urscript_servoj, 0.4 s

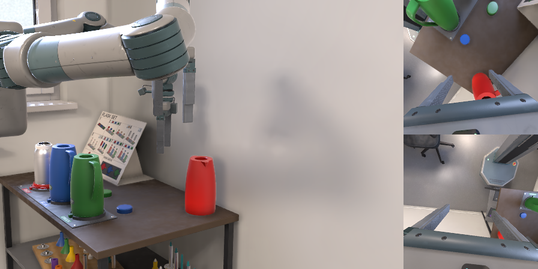R joints 107 76 -84 132 -71 104 -122, 397 -391 445, 0 0 -100, 0 100 0, 128. L joints 105 15 -125 87 109 -61 20, 650 69 249, -1 0 -100, 67 74 -1, 110. Torso joints 816. Base. Camera -243 -1421 626, 57 80 -19, 82 -58 2
servoj([1.8703, 1.3294, -1.4591, 2.3050, -1.2449, 1.8196, -2.1229]) # right
rq_move(0) # right
servoj([1.8382, 0.2549, -2.1866, 1.5109, 1.9098, -1.0637, 0.3482]) # left
rq_move(36) # left
set_torso([0.816])
set_base([0.000, 0.000, 0.0000])

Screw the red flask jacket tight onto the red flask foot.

servoj([1.7813, 0.1436, -2.1865, 1.2323, 1.9998, -1.1069, 1.0209]) # left
set_base([0.000, 0.000, 0.0003])
